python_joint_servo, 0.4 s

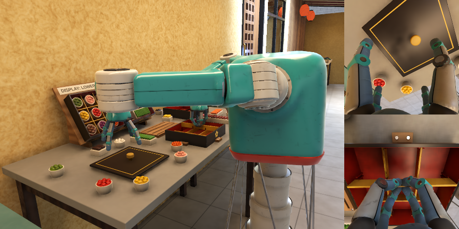R joints 74 74 -79 132 84 -77 -49, 343 -267 835, 0 0 -100, -54 84 0, 4, tips 0 -8 122, 9 0 122, 0 9 121, -9 0 122. L joints 84 48 -71 92 -89 89 -30, 502 178 893, 0 0 -100, 0 -100 0, 126, tips 0 73 123, 73 0 123, 0 -73 123, -73 0 123. Torso joints 372. Base. Camera 12 892 1188, 37 -90 -24, -93 -37 -4
right.servo_j([1.287, 1.298, -1.374, 2.311, 1.459, -1.340, -0.847])
right.gripper.move(0.004)
right.move_thumb(0.000, -0.008, 0.122)
right.move_index(0.009, 0.000, 0.122)
right.move_middle(0.000, 0.009, 0.121)
right.move_ring(-0.009, 0.000, 0.122)
left.servo_j([1.464, 0.840, -1.244, 1.597, -1.549, 1.558, -0.518])
left.gripper.move(0.126)
left.move_thumb(0.000, 0.073, 0.123)
left.move_index(0.073, 0.000, 0.123)
left.move_middle(0.000, -0.073, 0.123)
left.move_ring(-0.073, 0.000, 0.123)
torso.move(0.372)
base.move(0.000, 0.000, 0.000)

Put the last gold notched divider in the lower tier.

right.servo_j([1.246, 1.275, -1.396, 2.294, 1.399, -1.316, -0.844])
right.gripper.move(0.000)
right.move_thumb(0.000, 0.001, 0.117)
right.move_index(-0.005, -0.001, 0.114)
right.move_middle(0.000, -0.002, 0.116)
right.move_ring(0.004, -0.001, 0.114)
